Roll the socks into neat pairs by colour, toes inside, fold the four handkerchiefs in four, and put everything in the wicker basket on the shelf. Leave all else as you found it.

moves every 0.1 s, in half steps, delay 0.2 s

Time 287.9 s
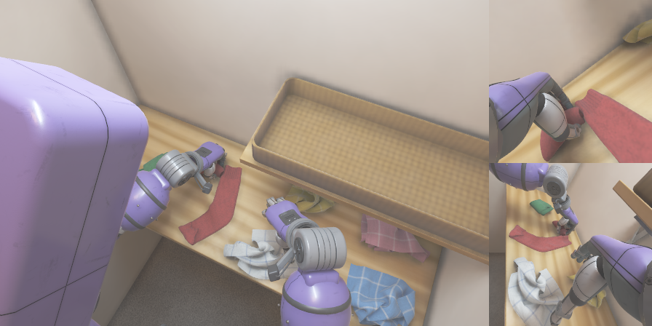C560 R504693318500600500459500591096t515488623i521606624m504607625r487607622e511686237 L463729379505600508451509413021t515478624i516428625m506457574r490460566e392687305

Lt500498500i500502500
Lt500494500i500503500
Lt501486497i501511498m500500497r500500498
Lt500498500i500501500m500500499r499500500
Lt501489498i501511498m500500499r500500499
Lt502480493i503520493m500500498r500500497
Lt503467486i505533486m500500497
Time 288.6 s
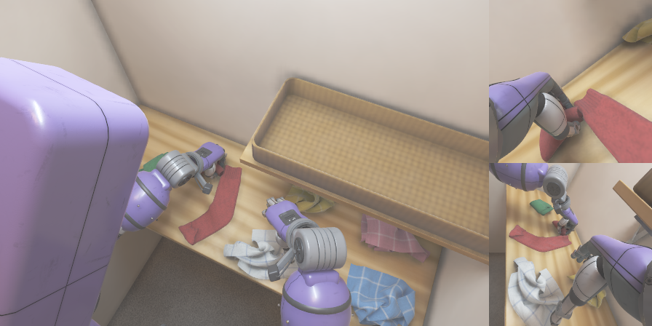C560 R504693318500600500459500591096t515488623i521606624m504607625r487607622e511686237 L463729379505600508451509413011t516471623i516433625m506457573r490460565e392687305

Lt504470485i505529485m500500497
Lt503472486m500500497r500500497
Lt503471485i505526486m500500497
Lt504470483i506528484m500500497r500500497
Lt504468482i506531482m500500497r500499497
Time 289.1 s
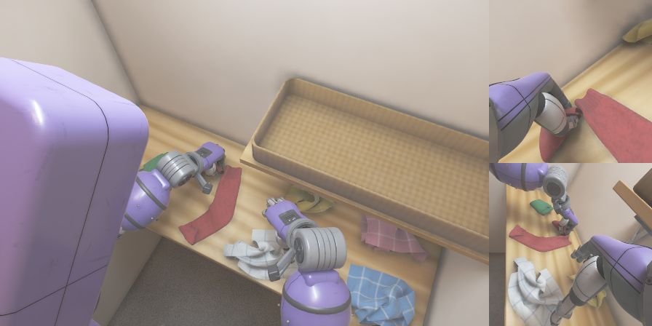C560 R504693318500600500459500591096t515488623i521606624m504607625r487607622e511686237 L463729379505600508451509413000t516459621i517444622m506456568r490460560e392687305

Li507532482m500500497
Lt505466481i507533481m500500497r500499498
Lt505465480i507534480r500499498
Lt505464479i508534479m500499498
Lt505463478i508535478r500499499
Lt505462478r500499499
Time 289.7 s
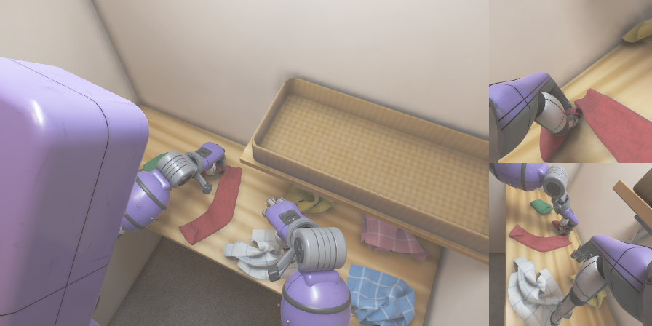C560 R504693318500600500459500591096t515488623i521606624m504607625r487607622e511686237 L463729379505600508451509413000t516460622i516445623m506456563r490458556e392687305

Li508535477
Li508536477
hold
Lt505462477
hold
hold
hold
Li508537476
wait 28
L497492502
L492484502502500499500
L490478503
L490474503503500498500
L490454503507502496500
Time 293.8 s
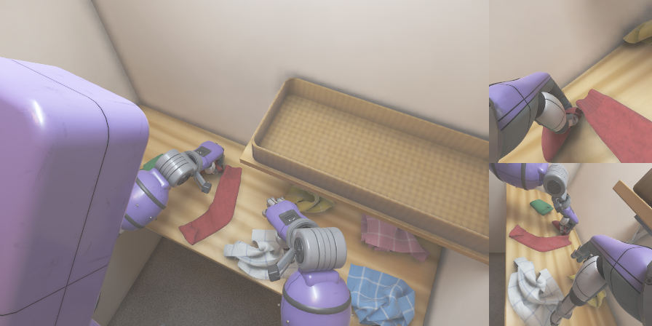C560 R504693318500600500459500591096t515488623i521606624m504607625r487607622e511686237 L462727379505600508451510414000t516459623i517444624m507455563r490457555e391687305

L487436501510504494500
L488426500512506493500
L487424501512506493500
L488422500512508493500
L488426500512508493500
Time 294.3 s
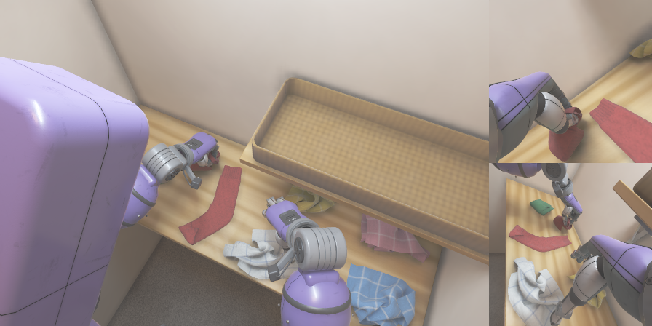C560 R504693318500600500459500591096t515488623i521606624m504607625r487607622e511686237 L460715380509598515449517416000t516459623i517444624m507455563r490457555e386686305

L491428496511506491500
L493434492511506491500
L495432491513508490500
L495436491513508490500
L494434490513508490500
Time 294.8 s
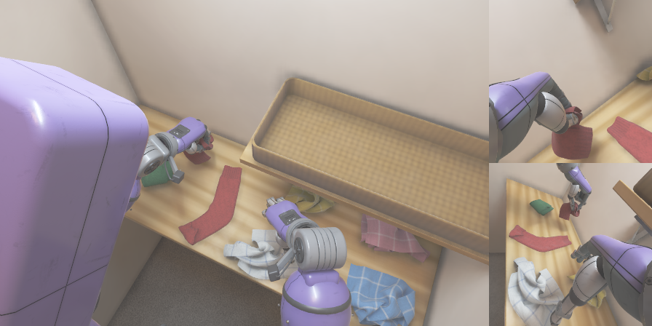C560 R504693318500600500459500591096t515488623i521606624m504607625r487607622e511686237 L457695379517595525446530421000t516459623i516444624m507455563r490457555e380685307

L494434490513508490500
L494434490513508490500
L495438491511506491500
L497460495506504494500
hold
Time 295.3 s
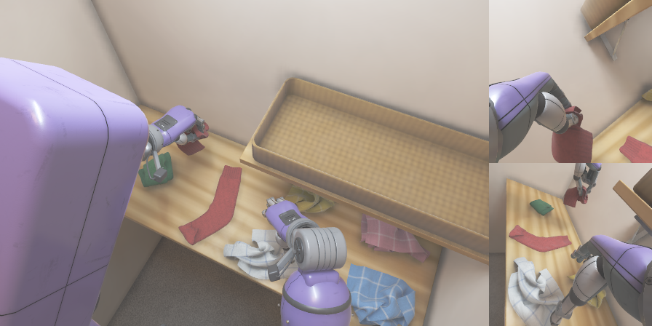C560 R504693318500600500459500591096t515488623i521606624m504607625r487607622e511686237 L456678377527590534444543430000t516459622i516444624m507455563r490457555e375683308

hold
L500500500
hold
hold
hold
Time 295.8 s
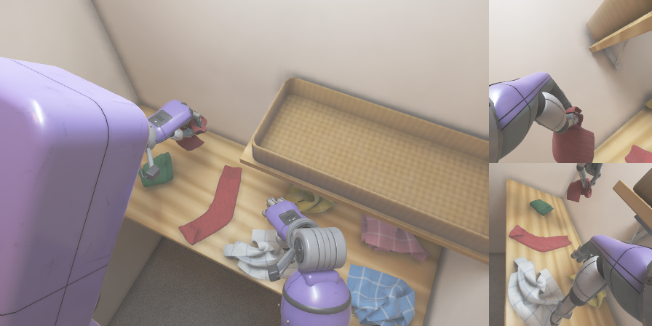C560 R504693318500600500459500591096t515488623i521606624m504607625r487607622e511686237 L456673377530588536444547432000t516459622i516444624m507455563r490457555e374682309

hold
hold
hold
hold
hold
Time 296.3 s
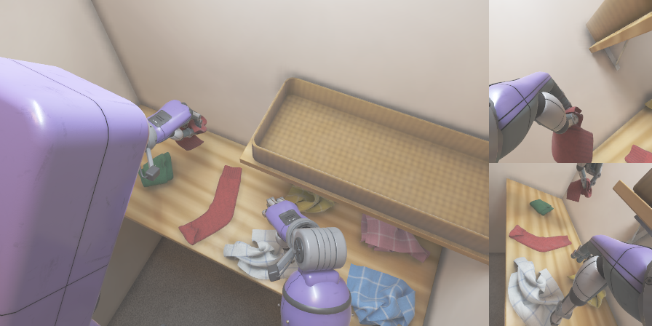C560 R504693318500600500459500591096t515488623i521606624m504607625r487607622e511686237 L456673377530589536444547432000t516459622i516444624m507455563r490457555e374682309

hold
hold
hold
hold
hold
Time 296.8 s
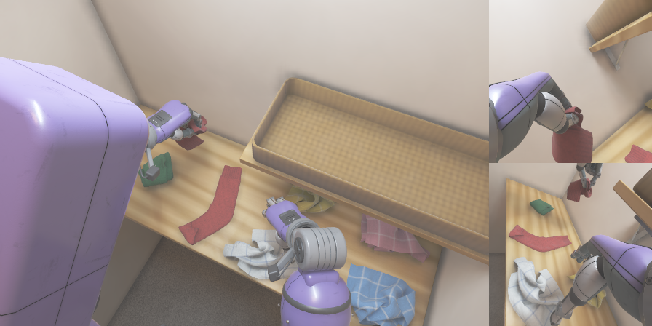C560 R504693318500600500459500591096t515488623i521606624m504607625r487607622e511686237 L456673377530589536444547432000t516459622i516444624m507455563r490457555e375682309

hold
hold
hold
hold
L498498501496496489500
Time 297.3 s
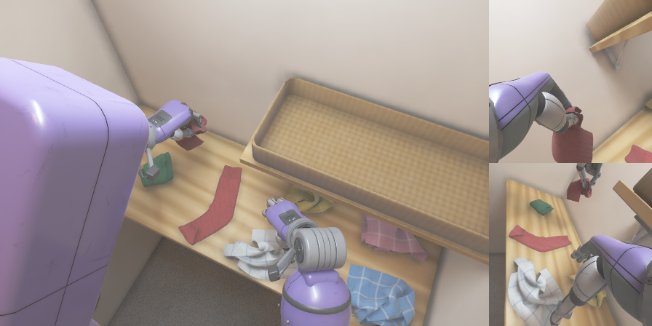C560 R504693318500600500459500591096t515488623i521606624m504607625r487607622e511686237 L456673377530589536444547432000t516459622i516444624m507455563r490457555e375682309

L497498502492492477500
L496498500489490472500
L497498502489488472500
L497498502487488473500
L497498502487488473500
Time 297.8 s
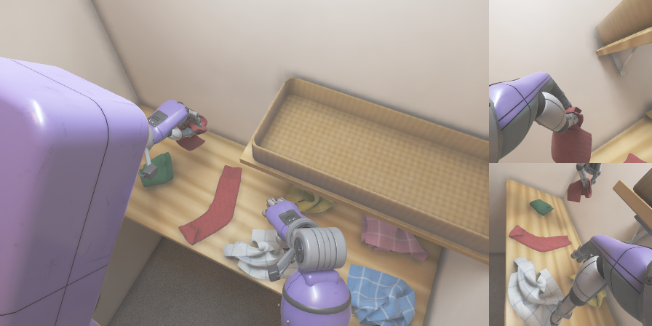C560 R504693318500600500459500591096t515488623i521606624m504607625r487607622e511686237 L456673377541585533455550426000t516459622i516444624m507455563r490457555e376685304

L496498500489490472500
L496500500489490472500
L496500500489490472500
L497500502489488472500
L497498502489488472500
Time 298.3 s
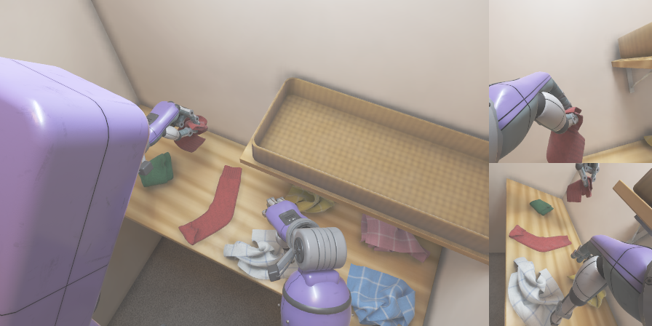C560 R504693318500600500459500591096t515488623i521606624m504607625r487607622e511686237 L456672377558576528475550417000t516459622i517444624m507455563r490457555e379689296

L496498500487490473500e512508473
L497498499487490473500e502504478
L496500500489490472500e496504481
L498500501490490474500
L498500501490490474500e506504478
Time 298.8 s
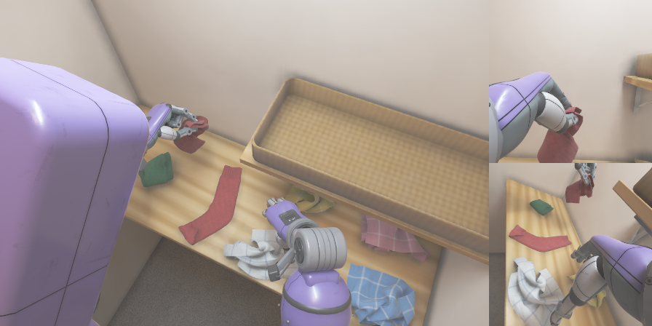C560 R504693318500600500459500591096t515488623i521606624m504607625r487607622e511686237 L455671377573563527495544410000t516458622i517444624m507455563r490457555e381690289

L499498498489488472500e498502480
L497502499487488473500e495500482
L497502499487490473500e501502481
L498498501489490472500e504502482
L498502501489490472500e505504481
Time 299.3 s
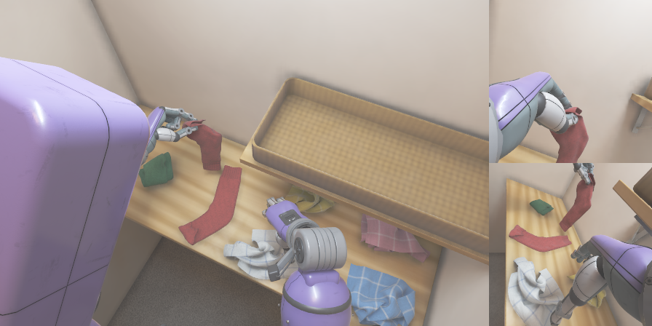C560 R504693318500600500459500591096t515488623i521606624m504607625r487607622e511686237 L455670377583547529513534407000t516458622i517444624m507455563r490457555e381691284

L499500498487490473500e507504480
L497498499487490473500e510502481
L499498498489490472500e512502480
L500502500489488472500e515504478
L499502498487488473500
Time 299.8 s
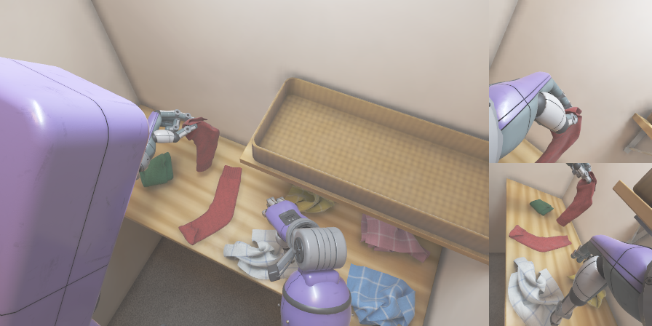C560 R504693318500600500459500591096t515488623i521606624m504607625r487607622e511686237 L455669377590531532527520406000t515458622i517444624m507455563r490457555e383692280

L499500498487490473500e520502479
L500498500490490474500e515502482
L500500500493494483500
hold
hold
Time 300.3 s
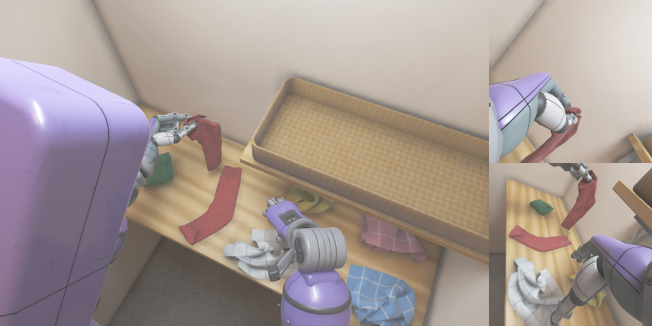C560 R504693318500600500459500591096t515488623i521606624m504607625r487607622e511687237 L455669377592511539539501408000t515458622i517444624m507455563r490457555e387693274

hold
hold
hold
hold
hold
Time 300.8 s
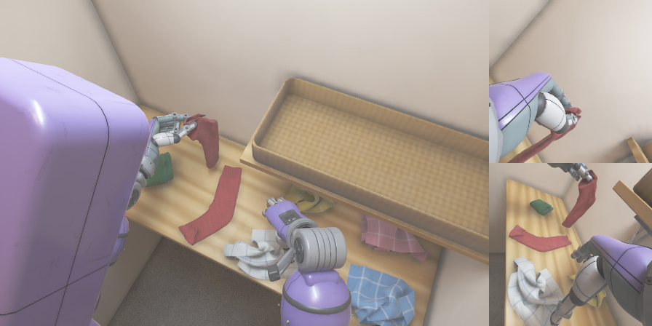C560 R504693318500600500459500591096t515488623i521606624m504607625r487607622e511687237 L455669377592510539539500408000t515458622i517444624m507455563r490457555e387693275

hold
L504496500506504510500
L510492501511508524500e469496534
L513490502512510530500e461492545
L513490502512510530500
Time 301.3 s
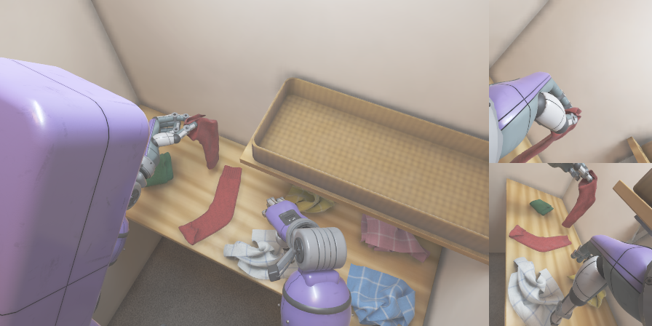C560 R504693318500600500459500591096t515488623i521606624m504607625r487607622e511687237 L455668377592514538537504407000t515458622i517444624m507455563r490457555e385692277

L512492500512510530500
L512490500513510532500
L513490499514510529500
L513490502514512529500
L514492501512512530500
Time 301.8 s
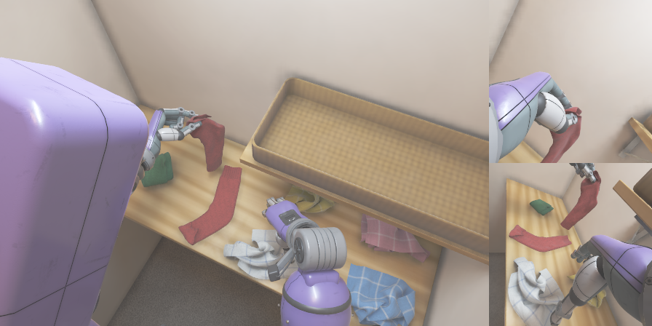C560 R504693318500600500459500591096t515488623i521606624m504607625r487607622e511686237 L458667377588534533526523406000t515458622i517444624m507455563r490457555e377690288

L514490501512510530500
L513490499512510530500
L513492499512510530500
L513490499512512530500
L516490500514512529500
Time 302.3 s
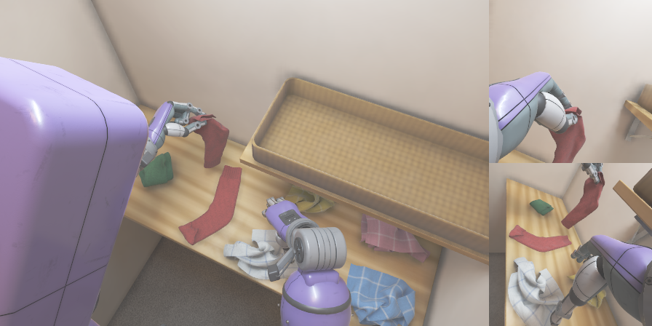C560 R504693318500600500459500591096t515488623i521606624m504607625r487607622e511686237 L461666377581551530511537408000t515458622i517444624m507455563r490457555e373687298

L514490501514510529500e490474552
L513494499512510530500
L513492499512510530500
L515490498512512530500
L515492498512510530500
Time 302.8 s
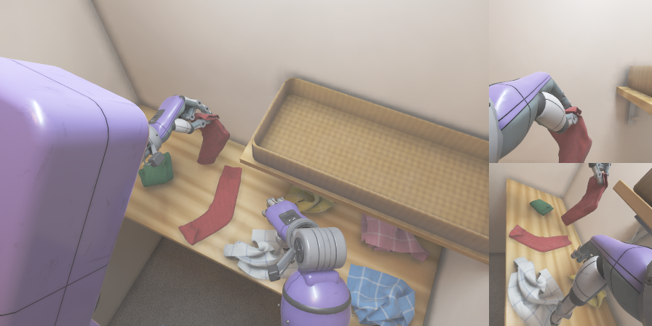C560 R504693318500600500459500591096t515488623i521606624m504607625r487607622e511686237 L464664377568567530491548413000t515458622i516444624m507455563r490457555e371681310

L515492498512510530500
L516492500513510532500
L516492500514512529500
L515492498514512529500
L515492498512510530500
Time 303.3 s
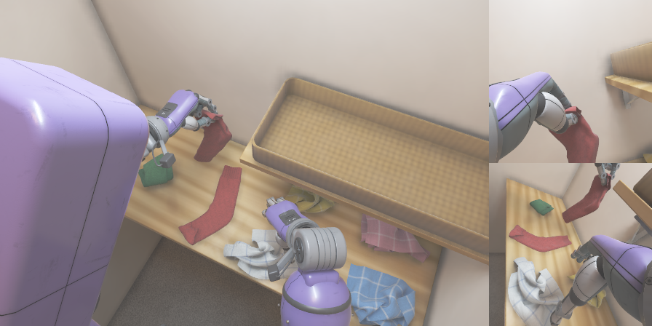C560 R504693318500600500459500591096t515488623i521606624m504607625r487607622e511686237 L468662377549580534468553421000t515458622i516444624m507455563r490457555e373673323

L515494498512510530500
L515494498511510528500
L511496499507506517500
hold
hold
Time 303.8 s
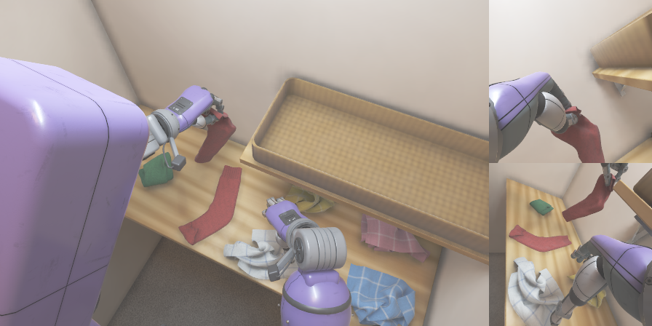C560 R504693318500600500459500591096t515488623i521606624m504607625r487607622e511686237 L471661377531586539448550431000t516458622i516444624m507455563r490457555e378668330

L498498501500500500500
hold
L500500500
hold
hold
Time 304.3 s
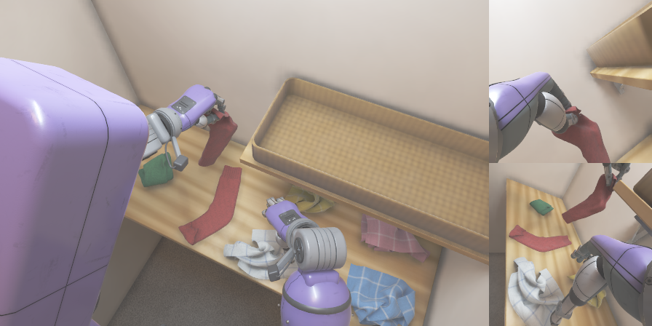C560 R504693318500600500459500591096t515488623i521606624m504607625r487607622e511686237 L471661377530587540447550431000t516458622i516444624m507455563r490457555e378668330

hold
hold
hold
hold
hold
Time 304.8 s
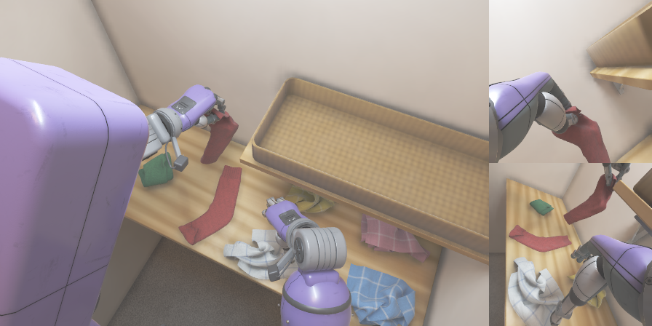C560 R504693318500600500459500591096t515488623i521606624m504607625r487607622e511686237 L471661377530587540447550431000t516458622i516444624m507455563r490457555e378668330

hold
hold
hold
hold
hold
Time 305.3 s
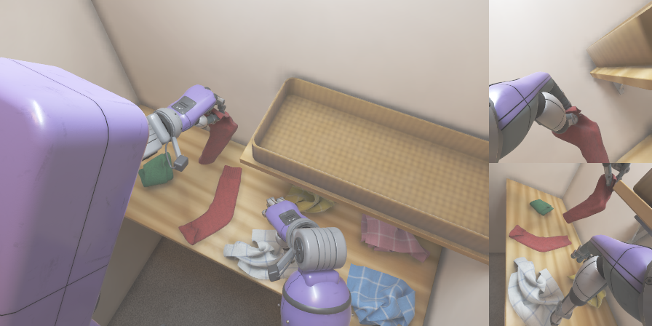C560 R504693318500600500459500591096t515488623i521606624m504607625r487607622e511686237 L471661377531587540447550431000t516458622i516444624m507455563r490457555e378668330

L511510503500512500500
L524520505500526500500
L527524508500532500500
L527524508500532500500
L527524508500532500500
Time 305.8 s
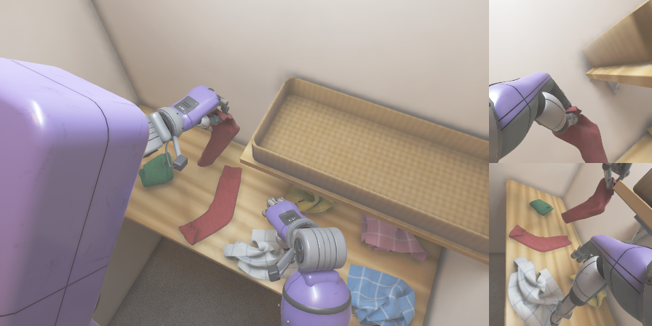C560 R504693318500600500459500591096t515488623i521606624m504607625r487607622e511686237 L474663377534587537442550436000t516458622i516444624m507455563r490457555e377667331

L528524505500532500500
L526524506500530500500e493472520
L528526505500532500500
L527524508499532498500
L527522508499530498500
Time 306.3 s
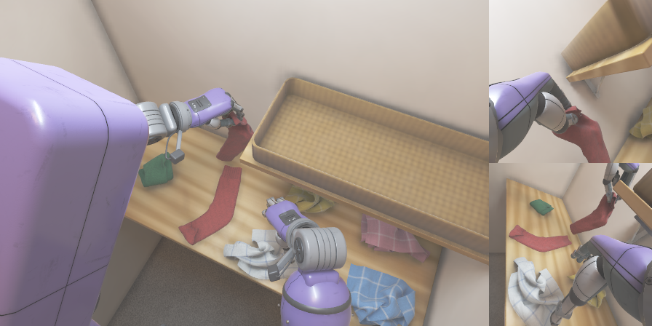C560 R504693318500600500459500591096t515488623i521606624m504607625r487607622e511686237 L481669378542587526426550455000t516458622i516444624m507455563r490457555e374662334

L517512506499518498500
L505504502
hold
hold
hold
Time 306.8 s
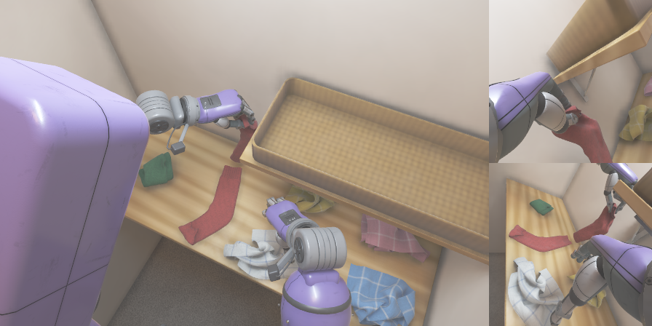C560 R504693318500600500459500591096t515488623i521606624m504607625r487607622e511686237 L486673379547587517419550469000t516458622i516444624m507455563r490457555e375656339

hold
hold
hold
hold
hold
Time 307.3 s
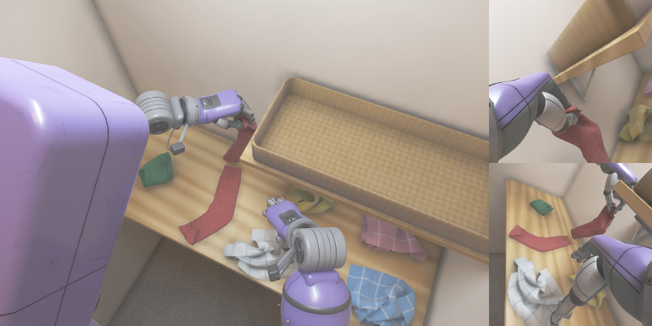C560 R504693318500600500459500591096t515488623i521606624m504607625r487607622e511686237 L486673379547587517419550469000t516458622i516444624m507455563r490457555e375656339

hold
hold
hold
hold
hold
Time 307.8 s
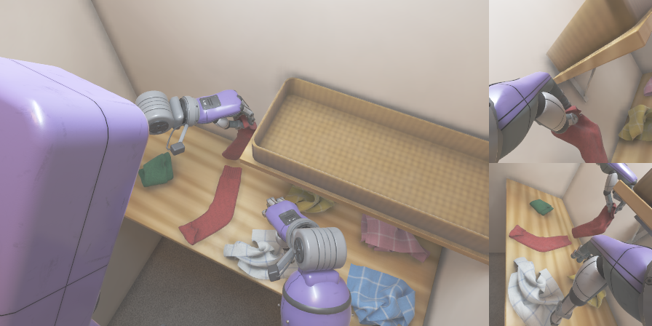C560 R504693318500600500459500591096t515488623i521606624m504607625r487607622e511686237 L486673379547587517419550469000t516458622i516444624m507455563r490457555e375656339

hold
hold
hold
hold
hold
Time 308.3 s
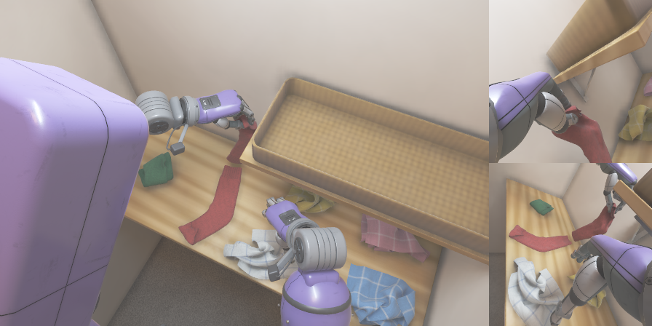C560 R504693318500600500459500591096t515488623i521606624m504607625r487607622e511686237 L486673379547587517419550469000t516458622i516444624m507455563r490457555e375656339

hold
hold
hold
hold
hold
